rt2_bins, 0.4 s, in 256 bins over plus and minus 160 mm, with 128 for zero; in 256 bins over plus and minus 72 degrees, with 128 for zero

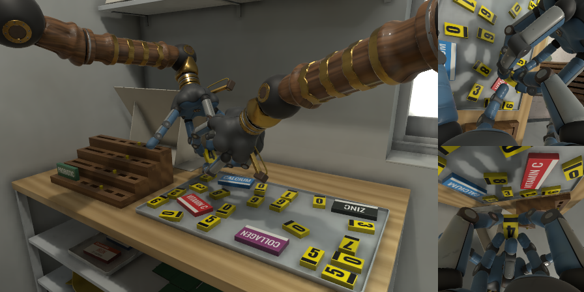R 664 -125 132, 46 65 -60, -32 76 57, 45, tips 0 -32 178, 31 0 178, 0 32 178, -31 -1 178. L 679 -102 149, -46 -41 -79, -45 -65 61, 20, tips 0 20 179, 146 0 158, 0 -20 179, -145 0 159. Base. Camera -33 -386 377, 91 32 -28, 32 -95 -2

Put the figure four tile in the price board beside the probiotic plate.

0 128 128 128 128 128 128 217 128 127 129 130 131 129 130 130 129 126 127 129 127 125 125 128 128 128 243 128 123 128 128 128 128 128 133 127 129 128 129 128 128 128
